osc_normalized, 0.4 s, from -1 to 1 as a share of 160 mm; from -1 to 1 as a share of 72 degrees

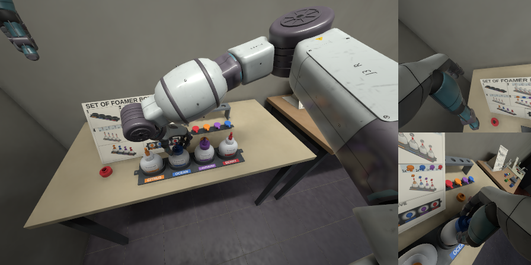R 606 -20 122, 0 0 -100, 47 -88 0, 44, tips 21 26 153, 34 89 155, 9 91 154. L 700 300 502, -2 0 -100, -85 -52 1, 119, tips 21 14 152, 30 -130 154, 6 -130 154. Base. Head -14 44. Camera 216 -21 577, 70 -18 -69, -25 -97 0

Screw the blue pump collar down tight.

[-0.001, -0.005, -0.003, -0.001, 0.003, 0.367, -0.09, -0.001, -0.081, -0.001, 0.002, 0.080, 0.001, 0.000, 0.080, 0.002, 0.000, 0.000, 0.000, 0.000, 0.000, 0.000, -1.00, 0.000, 0.000, 0.000, 0.000, 0.000, 0.000, 0.000, 0.000, 0.000, 0.000, 0.000, 0.000, 0.000, 0.000]
